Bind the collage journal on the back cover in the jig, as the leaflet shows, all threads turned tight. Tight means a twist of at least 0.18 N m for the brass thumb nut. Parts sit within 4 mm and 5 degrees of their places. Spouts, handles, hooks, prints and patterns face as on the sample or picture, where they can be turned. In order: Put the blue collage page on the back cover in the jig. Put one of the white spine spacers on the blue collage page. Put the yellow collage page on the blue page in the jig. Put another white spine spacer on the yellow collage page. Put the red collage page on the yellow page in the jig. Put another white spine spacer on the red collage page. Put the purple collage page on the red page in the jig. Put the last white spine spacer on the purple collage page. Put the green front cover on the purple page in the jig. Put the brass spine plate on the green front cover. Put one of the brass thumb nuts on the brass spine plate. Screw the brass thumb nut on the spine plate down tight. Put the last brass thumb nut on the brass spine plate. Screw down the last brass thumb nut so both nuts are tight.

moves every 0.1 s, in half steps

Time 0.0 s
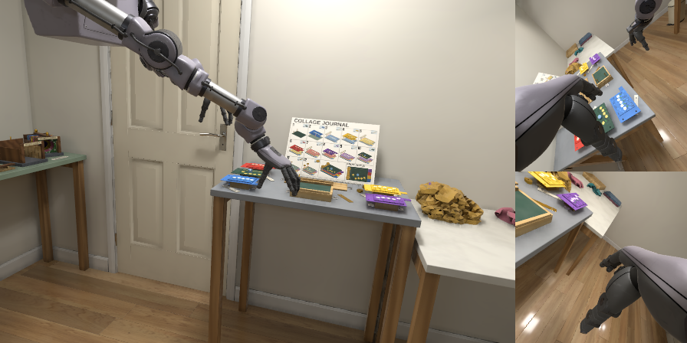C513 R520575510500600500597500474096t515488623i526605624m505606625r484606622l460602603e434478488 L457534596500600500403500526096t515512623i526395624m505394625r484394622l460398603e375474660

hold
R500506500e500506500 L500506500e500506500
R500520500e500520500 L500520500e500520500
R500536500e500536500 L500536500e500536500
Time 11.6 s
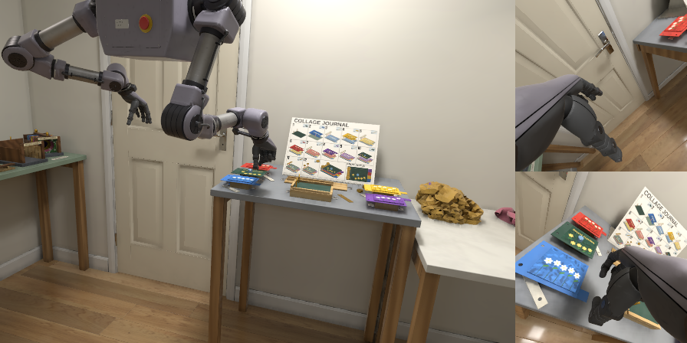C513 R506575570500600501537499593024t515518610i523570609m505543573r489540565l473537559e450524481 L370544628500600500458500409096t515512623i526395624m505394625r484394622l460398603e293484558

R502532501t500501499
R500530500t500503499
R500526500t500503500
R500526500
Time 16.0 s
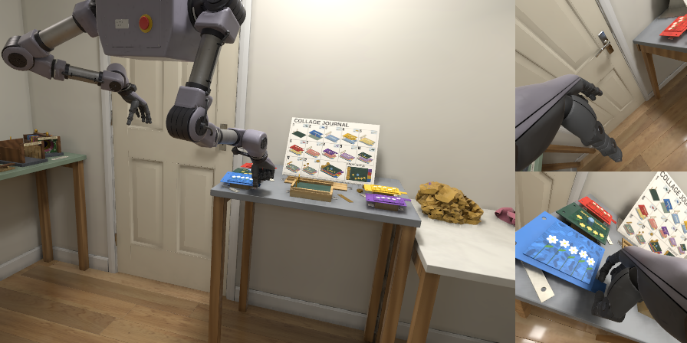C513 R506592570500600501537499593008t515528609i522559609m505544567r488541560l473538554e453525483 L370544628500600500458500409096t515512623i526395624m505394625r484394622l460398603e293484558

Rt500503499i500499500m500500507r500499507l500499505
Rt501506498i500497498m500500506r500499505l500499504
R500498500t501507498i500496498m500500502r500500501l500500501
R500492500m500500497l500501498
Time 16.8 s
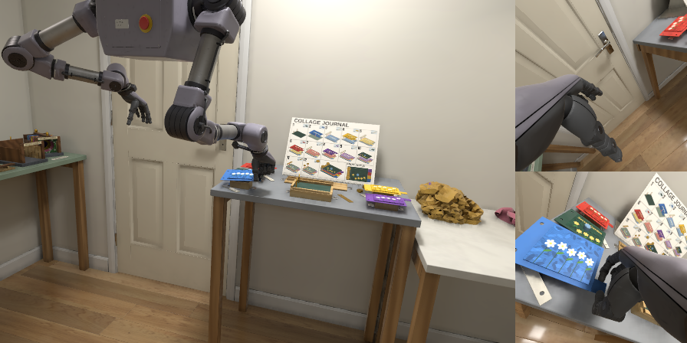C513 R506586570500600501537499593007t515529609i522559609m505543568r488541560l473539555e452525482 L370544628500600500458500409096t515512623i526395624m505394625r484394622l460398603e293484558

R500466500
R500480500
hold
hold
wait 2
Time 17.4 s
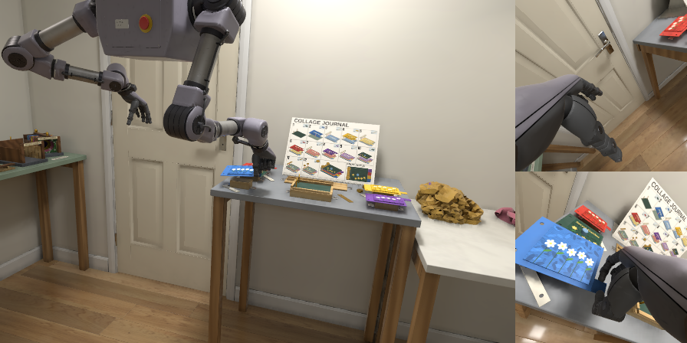C513 R506582570500600501537499593007t515529609i522559609m505543568r488541560l473539555e451524482 L370544628500600500458500409096t515512623i526395624m505394625r484394622l460398603e293484558

R513488499
R529476495500502500500
R556474492496502502500
R578482487495502504500
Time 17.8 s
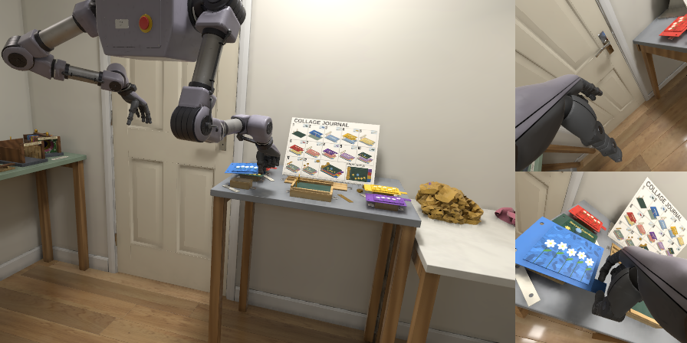C513 R512579569499600500538500593007t515529609i522559609m505543568r488541560l473539554e460525479 L370544628500600500458500409096t515512623i526395624m505394625r484394622l460398603e293484558

R599486484494502506500
R606490481491502506500
R610494482491502506500
R610496482491502506500
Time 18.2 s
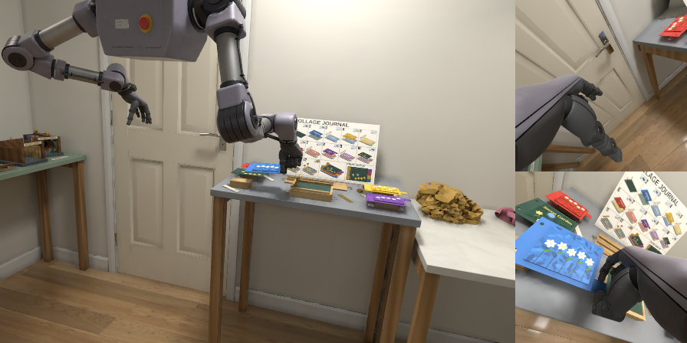C513 R533577565495600494539507592007t515529609i522559609m505543568r488541560l473539554e492520473 L370544628500600500458500409096t515512623i526395624m505394625r484394622l460398603e293484558

R608496483491502506500
R609494484491502506500
R609494484493502507500
R610496482493502507500
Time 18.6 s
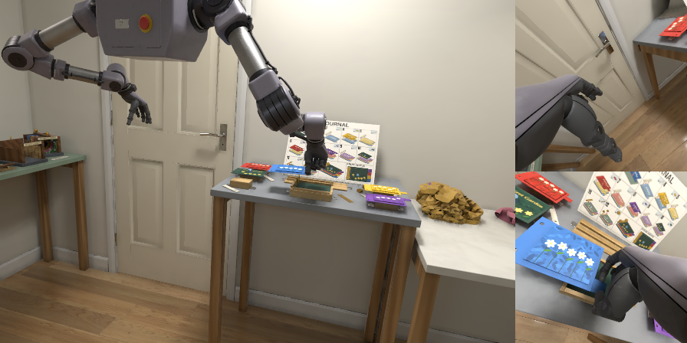C513 R555576562490599488539515591007t515529609i522559609m505543568r488541560l473539554e516509473 L370544628500600500458500409096t515512623i526395624m505394625r484394622l460398603e293484558

R609496481491502506500
R605498483491502506500
R598502483494502506500
R586508483496500502500
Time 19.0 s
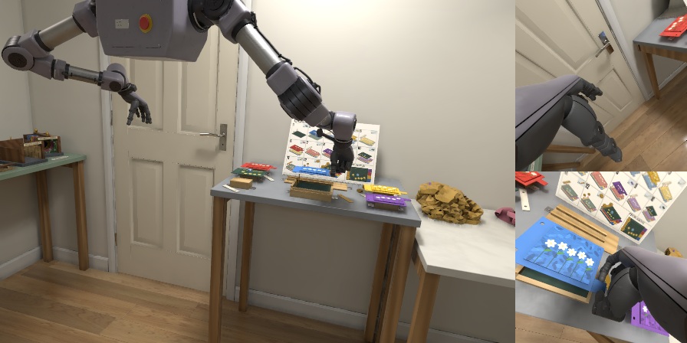C513 R577576558484597483540522589007t515529609i522559609m505543568r488541560l473539554e528504481 L370544628500600500458500409096t515512623i526395624m505394625r484394622l460398603e293484558

R558518485497500501500
R528524490
R506522494
R502510497
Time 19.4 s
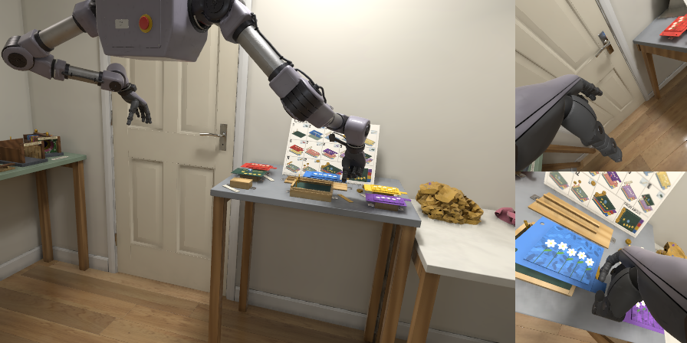C513 R585579556484597482540523589007t515529609i522559609m505543568r488541560l473539554e530505486 L370544628500600500458500409096t515512623i526395624m505394625r484394622l460398603e293484558

R503504499
hold
hold
hold
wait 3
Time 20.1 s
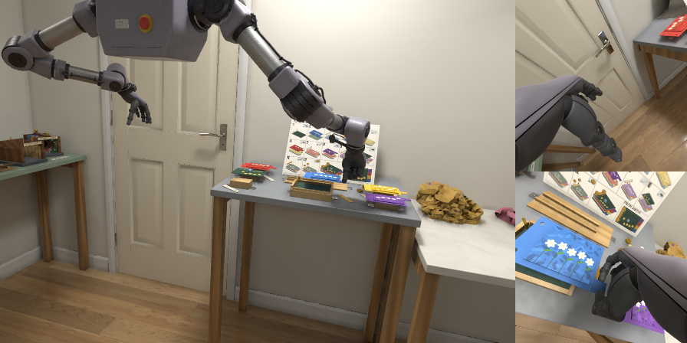C513 R585580556484597482540523589007t515529609i522559609m505543568r488541560l473539554e530505487 L370544628500600500458500409096t515512623i526395624m505394625r484394622l460398603e293484558

R489500502
R479500506
R471500507497500501500
R468500508497498501500
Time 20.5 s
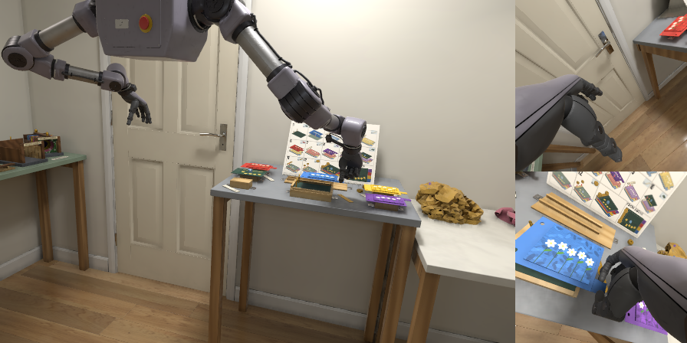C513 R582580556484597481540523589007t515529609i522559609m505543568r488541560l473539554e528506485 L370544628500600500458500409096t515512623i526395624m505394625r484394622l460398603e293484558

R472504506
R478506504
R488508504
R496512502
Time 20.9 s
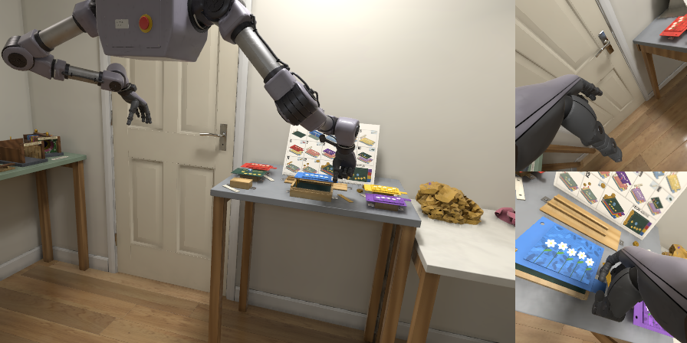C513 R577581557484597481539524589007t515529609i522559609m505543568r488541560l473539554e526508485 L370544628500600500458500409096t515512623i526395624m505394625r484394622l460398603e293484558

R500512500
R500510500
R500510500
R500512500
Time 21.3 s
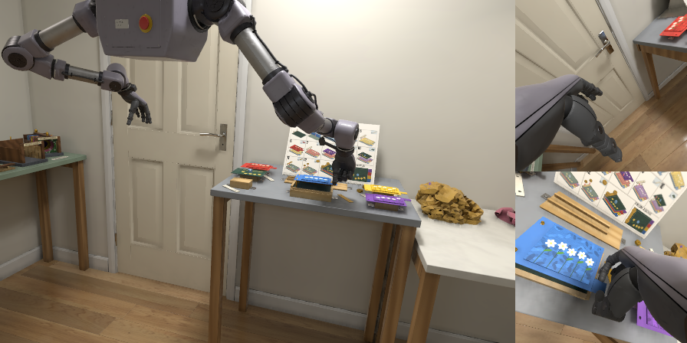C513 R577584557484597481539524589007t515529609i522559609m505543568r488541560l473539554e525509486 L370544628500600500458500409096t515512623i526395624m505394625r484394622l460398603e293484558

R502512501
R500510500
R500506500
hold
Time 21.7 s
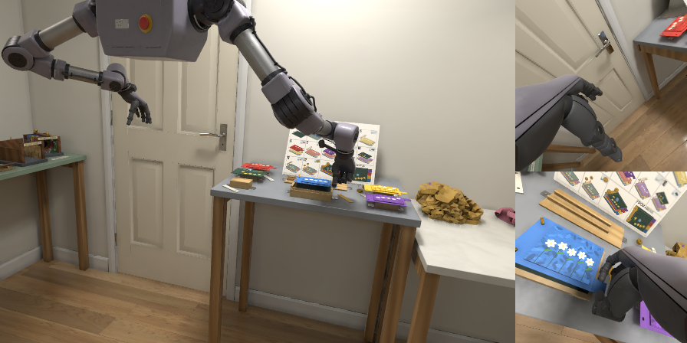C513 R577586557484597481539524589007t515529609i522559609m505543568r488541560l473539554e524510487 L370544628500600500458500409096t515512623i526395624m505394625r484394622l460398603e293484558

hold
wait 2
R500510500t502506497i499496499m500501499
R500520500
R500526500
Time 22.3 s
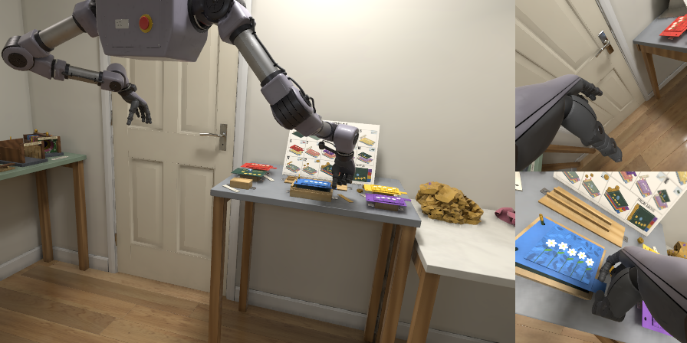C513 R577588557484597481539524589008t515529609i522559610m505544567r488541560l473539554e523511488 L370544628500600500458500409096t515512623i526395624m505394625r484394622l460398603e293484558

R502524501
R502514501
R498508499t502505498i500498499
R497506498499500502500t501502500i500500501
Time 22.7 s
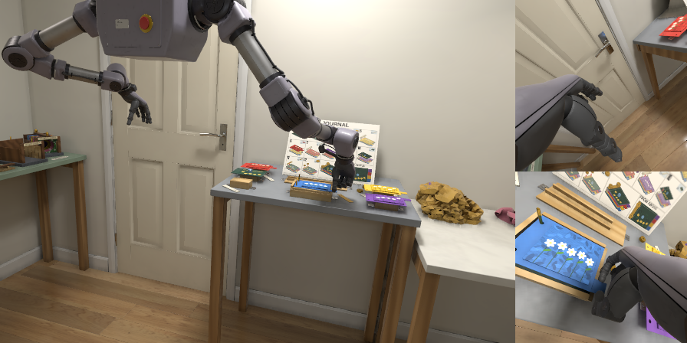C513 R578590558485597481539524589008t515528609i522558608m505544567r488541560l473539554e522513490 L370544628500600500458500409096t515512623i526395624m505394625r484394622l460398603e293484558

Rt500501500i500502501
Rt500500499
Rt500500499i500503501
R497506498t500499499i500504501
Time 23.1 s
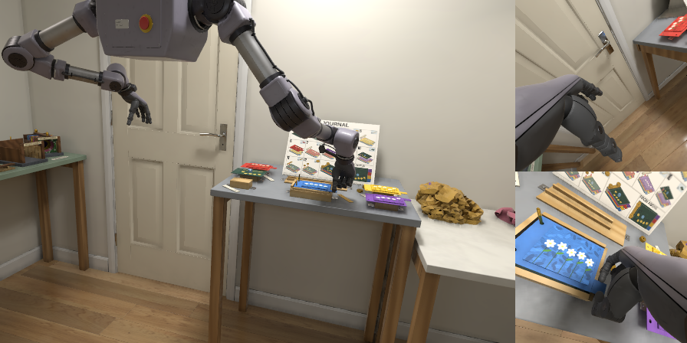C513 R578590558484597481539524589009t515527609i522558608m505544567r488541560l473539554e523513490 L370544628500600500458500409096t515512623i526395624m505394625r484394622l460398603e293484558

Rt500497500i500506502
Rt500493500i501513502m500500502r500500502l500499501
Rt501490500i502518502m500499504r500499504l500499503
Rt501493500i502520502m500499505r500499504l500499504
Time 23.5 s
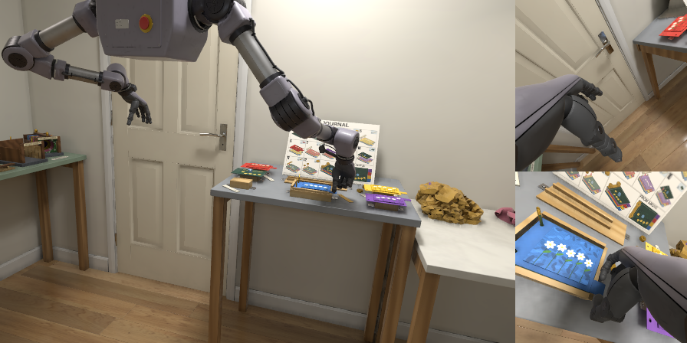C513 R578590557484597481539524589019t515521609i523566608m505544569r489541562l473538556e523513490 L370544628500600500458500409096t515512623i526395624m505394625r484394622l460398603e293484558

Rt500499500i501516502m500499505r500499503
Ri501510501m500500503r500500502l500500502
hold
Ri500501501r500500501
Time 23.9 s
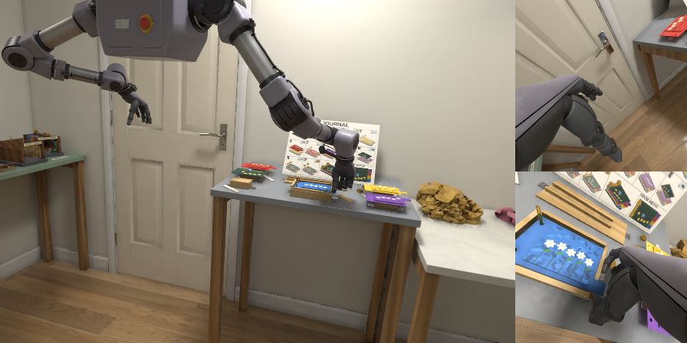C513 R578591557484597481539524589028t515519609i524581610m505543574r489540566l473538559e522513491 L370544628500600500458500409096t515512623i526395624m505394625r484394622l460398603e293484558

Rt500501500i500499501m500500501
Ri500497501
Ri499496501
Ri499495500
Ri499495500
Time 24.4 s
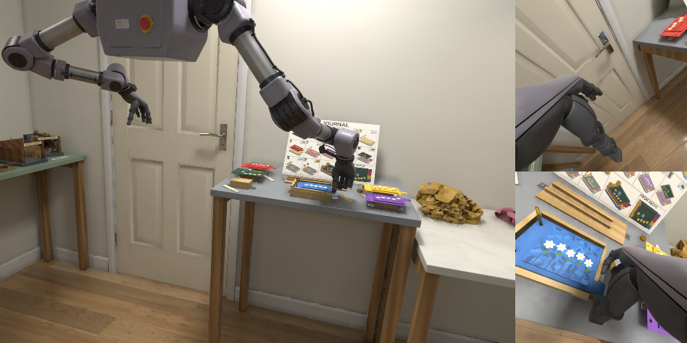C513 R578591558484597481539524589025t515520609i524577611m505543574r489540566l473538559e522513491 L370544628500600500458500409096t515512623i526395624m505394625r484394622l460398603e293484558

Ri499495499
Ri499495499
Ri499495499
Ri499495499
hold
Ri500496499
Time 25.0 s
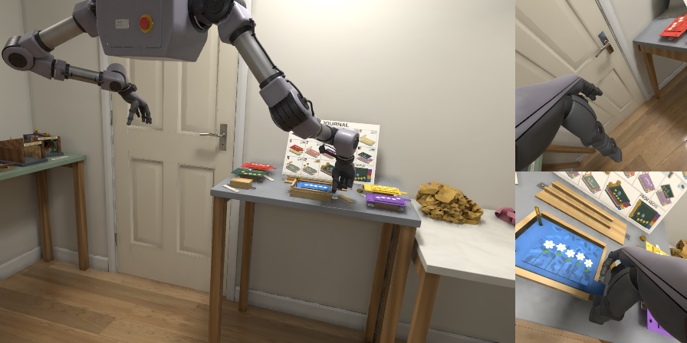C513 R578591558484597481539524589022t515520609i523572610m505543574r489540566l473538559e522513491 L370544628500600500458500409096t515512623i526395624m505394625r484394622l460398603e293484558

hold
Ri500497499
R496500499
R497490501i500498499
R499476504
R503456509
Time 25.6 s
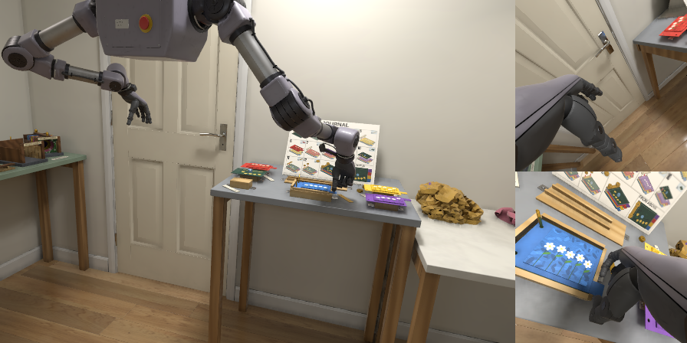C513 R578589558484597481539524589021t515520609i523570609m505543574r489540566l473538559e523512490 L370544628500600500458500409096t515512623i526395624m505394625r484394622l460398603e293484558

R509440511i500501500
R512434511i500502501
R509444511
R504466508i500502501
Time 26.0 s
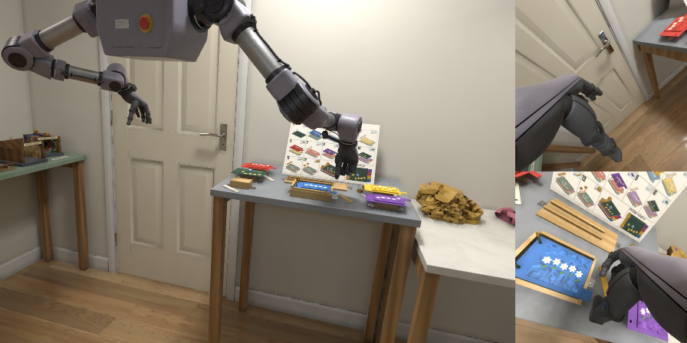C513 R580576560484597480539524589022t515520609i523571610m505543574r489540566l473538559e528507487 L370544628500600500458500409096t515512623i526395624m505394625r484394622l460398603e293484558

Ri500501500
R500498500
hold
B499501501
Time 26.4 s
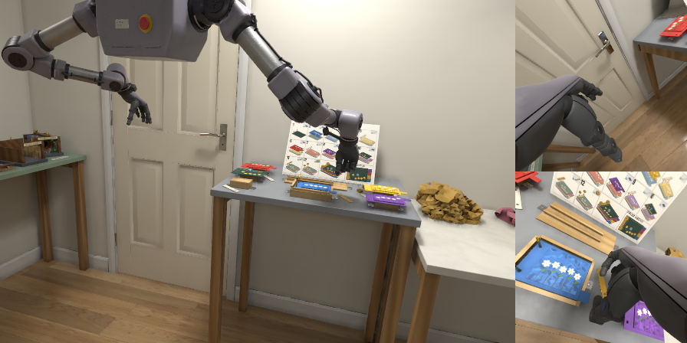C513 R580575561484597481539524589023t515520609i523572610m505543574r489540566l473538559e529506486 L370544628500600500458500409096t515512623i526395624m505394625r484394622l460398603e293484558

B494507506
B485518515
B475530526
B467539535
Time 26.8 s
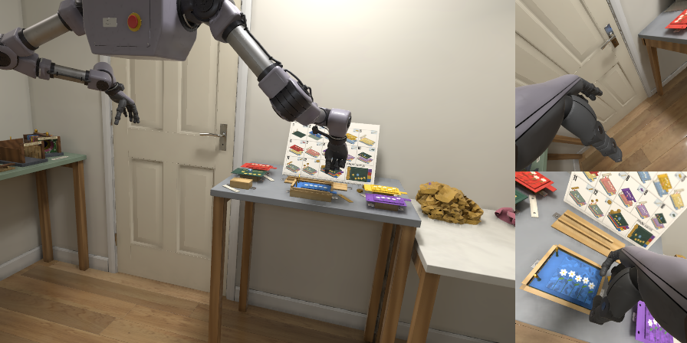C513 R567575566485597480534524591023t515520609i523572610m505543574r489540566l473538559e522506489 L354544622500600500463500407096t515512623i526395624m505394625r484394622l460398603e284484551

B463543539
B462543539
B467538534
B475528525
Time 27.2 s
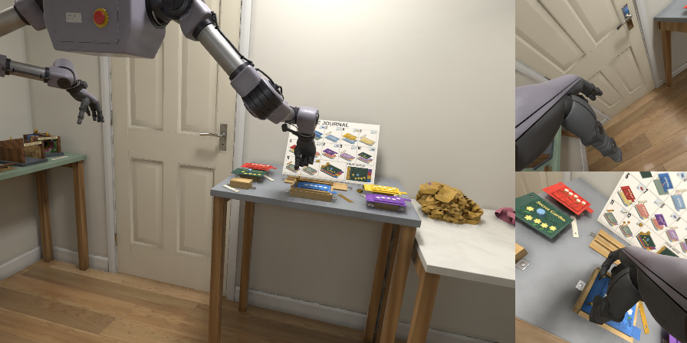C513 R540575575487597478524525594023t515520609i523572610m505543574r489540566l473538559e504506494 L323544608500600500473500404096t515512623i526395624m505394625r484394622l460398603e260484530

B485517515
hold
hold
hold
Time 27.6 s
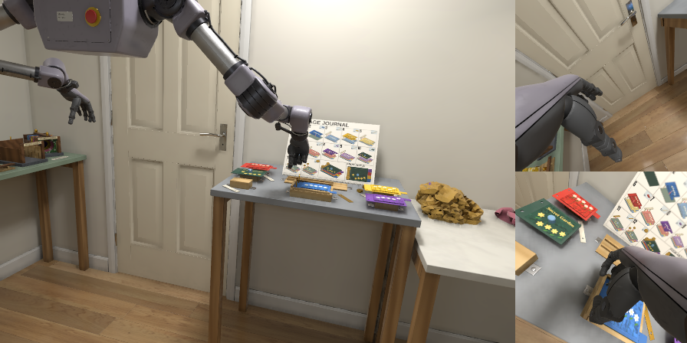C513 R537575576488597478523524594023t515520609i523572610m505543574r489540566l473538559e499506494 L318544606500600500474500403096t515512623i526395624m505394625r484394622l460398603e254484524

hold
hold
hold
R487492498500502500500t500504500i500497500
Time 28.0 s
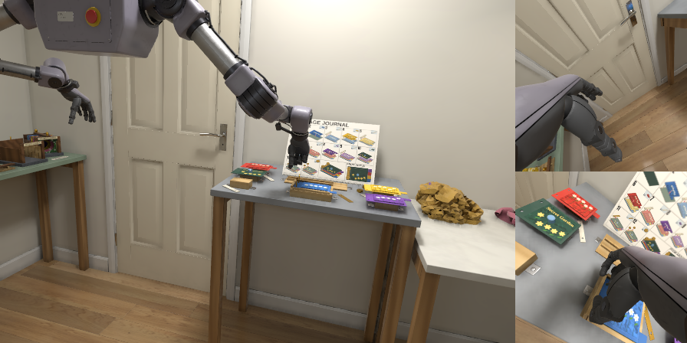C513 R536575576487597478523524594023t515520609i523572610m505543574r489540566l473538559e499506494 L318544606500600500474500403096t515512623i526395624m505394625r484394622l460398603e255484524

R471488497501506498500t500506500i499495500
R447498489505520496500t500503500i500499500
R427514483508532496500t500502499i500498499m500500499r500500499
R410526476510542492500t500497500i500499500m500501500r500500501
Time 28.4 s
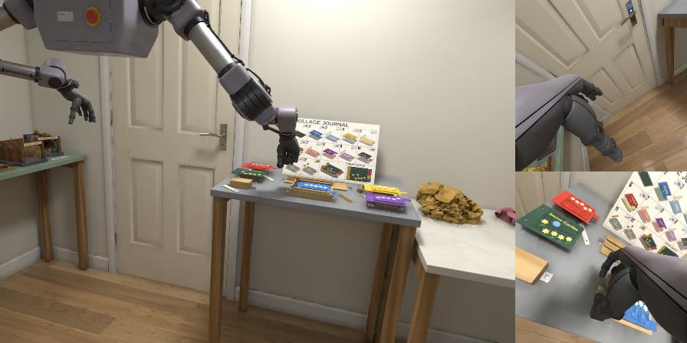C513 R524575574487598484539520590017t515525608i523569609m505543574r489540565l473538559e495507486 L318544606500600500474500403096t515512623i526395624m505394625r484394622l460398603e255484524

R403532476511548491500t500501500i500498500m500501500
R401534475511552491500t500500499i500498500m500500499r500500501
R400536474511554488500t500501500i500499500m500499500
R400538474507554486500
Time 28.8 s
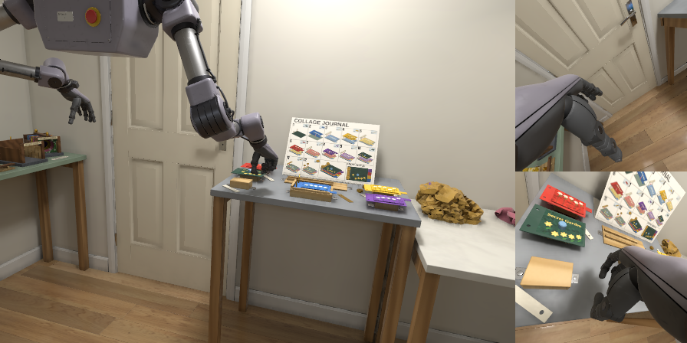C513 R504582569492600496570509570016t515525608i523567609m505543574r489540567l473538559e470520477 L318544606500600500474500403096t515512623i526395624m505394625r484394622l460398603e255484524

R403538476507550486500t500502500i500497499m500500499r500500499
R412540477503544488500t500501500i500500501m500501500
R426542482502536489500i500499500
R453540491502520494500i500502500m500500501
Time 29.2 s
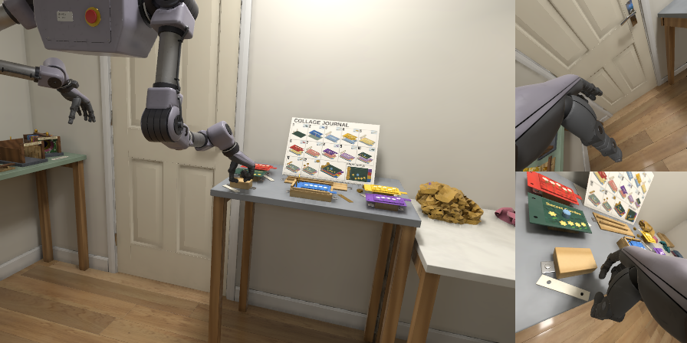C513 R488590565499600500588501547014t515526608i523566610m505544574r489540566l473538559e437527479 L318544606500600500474500403096t515512623i526395624m505394625r484394622l460398603e255484524

R474538495499508497500i500501500
R492522497
R498508499500500500500
hold
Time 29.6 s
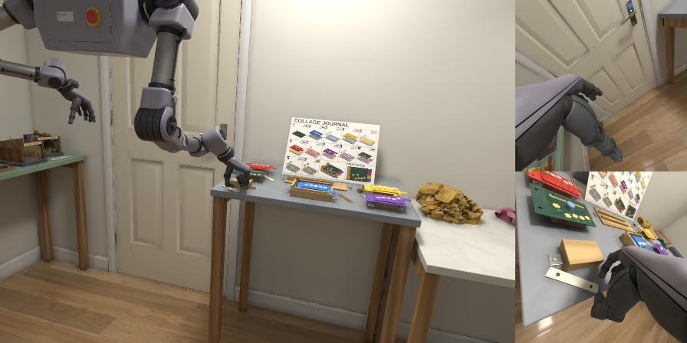C513 R486594564500600500589500545015t515526608i523567610m505544574r489540566l473538559e432527480 L318544606500600500474500403096t515512623i526395624m505394625r484394622l460398603e255484524

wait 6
R502500501
hold
hold
hold
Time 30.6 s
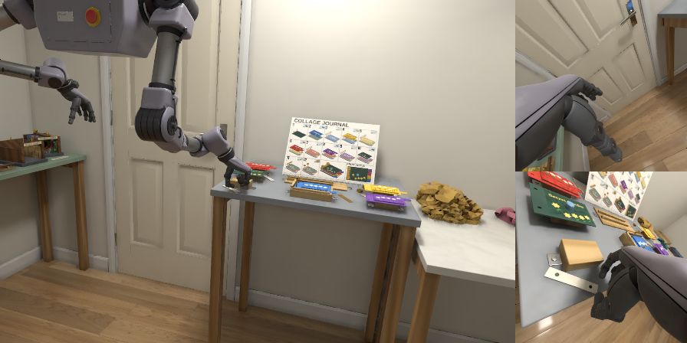C513 R486594564500600500589500546015t515526608i523567610m505544574r489540566l473538559e433527480 L318544606500600500474500403096t515512623i526395624m505394625r484394622l460398603e255484524

R500510500
R500522500500502500500
R500524500
R501518503
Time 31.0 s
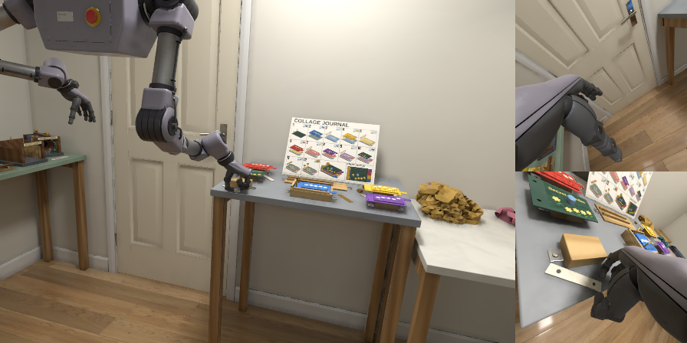C513 R486598564500600500589500545015t515526608i523567610m505544574r489540566l473538559e433527481 L318544606500600500474500403096t515512623i526395624m505394625r484394622l460398603e255484524

hold
hold
hold
Rt500504500i500497500
Rt500505500i500495500
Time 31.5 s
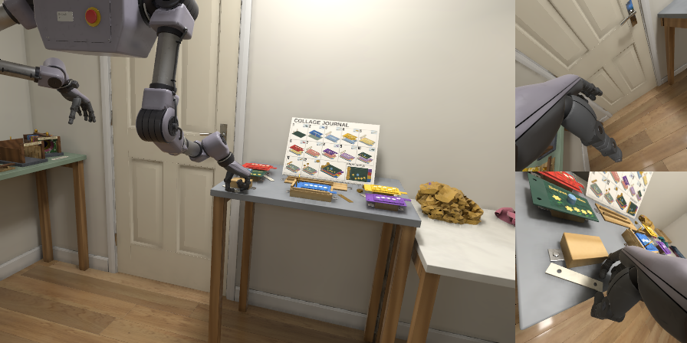C513 R486598565500600500589500545013t515527608i523566610m505544574r489540566l473538559e433527481 L318544606500600500474500403096t515512623i526395624m505394625r484394622l460398603e255484524

hold
Ri500495500
Rt500501500i500495500
Rt500501500i500495500
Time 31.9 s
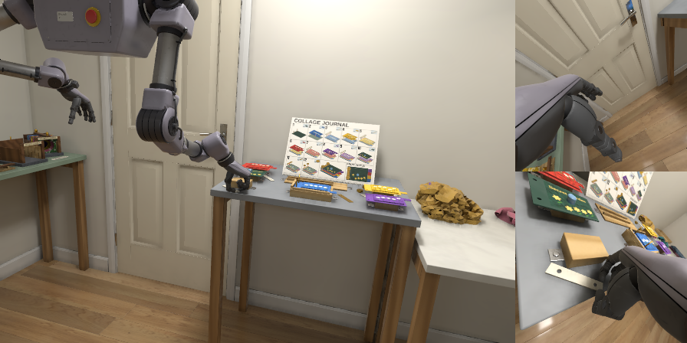C513 R486598565500600500589500545006t516531608i522559610m505544574r489540566l473538559e433527481 L318544606500600500474500403096t515512623i526395624m505394625r484394622l460398603e255484524

Rt500502500i500495500
Rt500499500i500499500
Rt501503499i500497498m500500499
Rt501504498i500497497m500500497r500500497l500500498
Rt501506498i500495497
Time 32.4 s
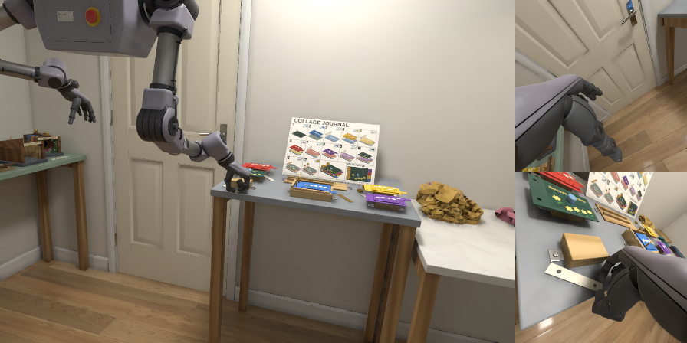C513 R486598565500600500589500545006t516531608i522558609m505544572r489540564l473538558e433527481 L318544606500600500474500403096t515512623i526395624m505394625r484394622l460398603e255484524

Rm500500497r500500497l500500498
Rt500506498i499494498m500500497r500500497l500500498
Rt501507497i500493497m500500497l500500498
Rt501508497m500500497r500500497l500500498
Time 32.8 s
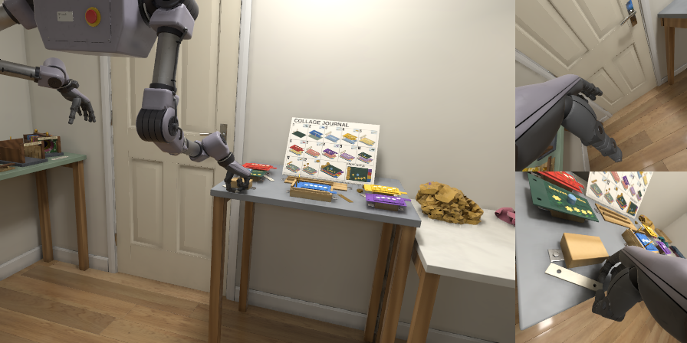C513 R486598565500600500589500545005t515531608i522558610m505544569r489540561l473538556e433527481 L318544606500600500474500403096t515512623i526395624m505394625r484394622l460398603e255484524

R499498497t501509497i499492496m500500497r500501497l500500498
R498492496
R499480494500498500500m500500497r500501498l500501498
R499464494500494500500
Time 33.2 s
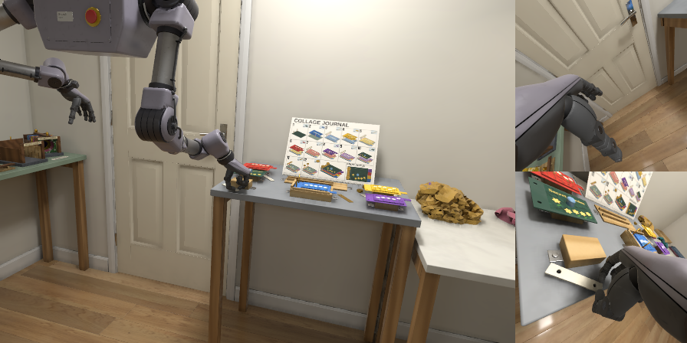C513 R486595564500600500589500546005t515531609i522558610m505544565r488541558l473539553e433527480 L318544606500600500474500403096t515512623i526395624m505394625r484394622l460398603e255484524

R502456494500492500500m500500497r500501498l500501498
R502454494500494500500
R501464498500496500500
Rm500501499r500501499l500501499
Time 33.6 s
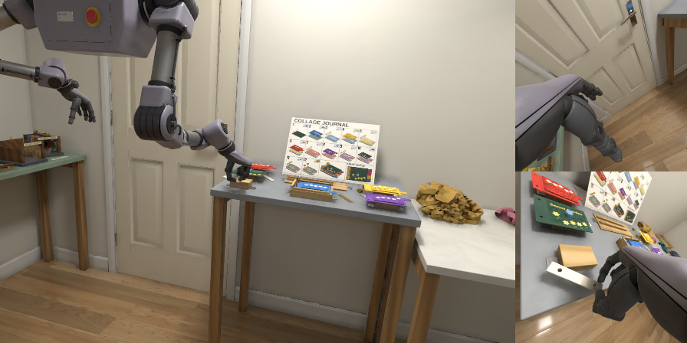C513 R486587563500600500587500549005t515531609i522558610m505544563r488542556l472539552e433526476 L318544606500600500474500403096t515512623i526395624m505394625r484394622l460398603e254484524

hold
hold
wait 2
R513486499500502500500
R529472500500508500500
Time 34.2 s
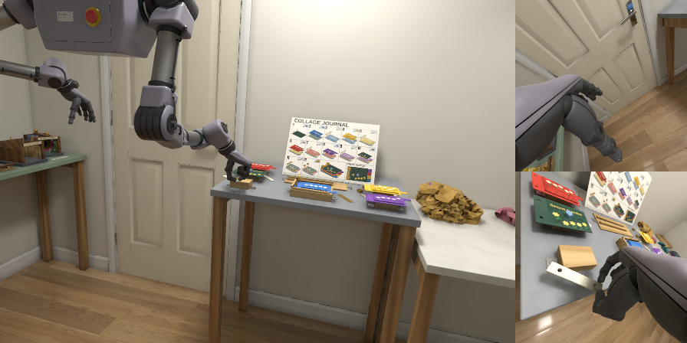C513 R487586563500600500587500549005t515531609i522558610m505545563r488543555l472540551e434526476 L318544606500600500474500403096t515512623i526395624m505394625r484394622l460398603e255484524

R558466500500522500500
R579470500499536502500
R598474500499548502500
R608478500501554503500
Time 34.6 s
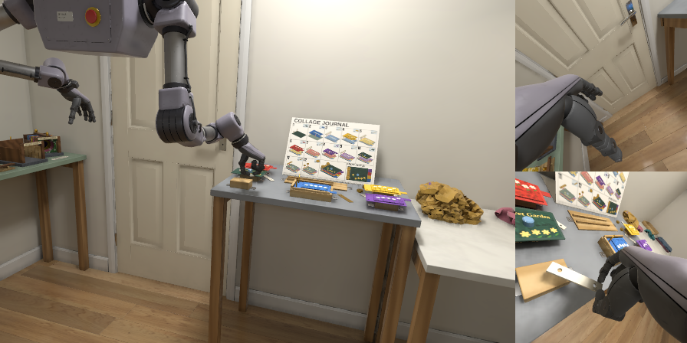C513 R502580563499600500596501527005t515531609i522558610m505545563r488543555l472540551e450526479 L318544606500600500474500403096t515512623i526395624m505394625r484394622l460398603e254484524

R610480501502556501500
R614480499500558500500
R611480499499556502500
R608484500499554502500
